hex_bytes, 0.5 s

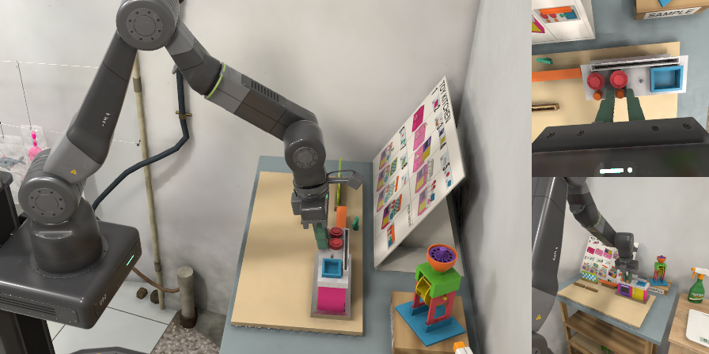R 118 966 1133, 20 98 -2, -11 0 -99, 19. Base. Camera 1090, 0 58 81, 100 0 0

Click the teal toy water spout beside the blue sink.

82E7FA72B7F77FD7F0D39800800800
